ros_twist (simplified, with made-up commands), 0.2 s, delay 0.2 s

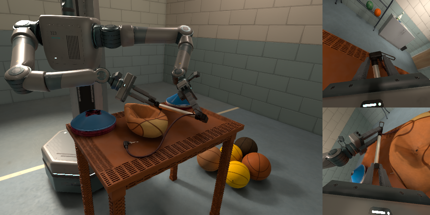R 336 500 708, -10 88 -46, 53 -35 -77, 17. L 437 718 692, 81 36 -46, 58 -47 67, 50. Camera 1219 564 1021, -93 -2 -36, -4 100 4

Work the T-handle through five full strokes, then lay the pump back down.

right_twist: {linear: {x: -0.021, y: -0.031, z: -0.042}, angular: {x: 0.00, y: 0.00, z: 0.00}}
right_gripper: {position: 0.000}
left_twist: {linear: {x: 0.000, y: 0.000, z: -0.042}, angular: {x: 0.00, y: 0.00, z: 0.00}}
left_gripper: {position: 0.040}
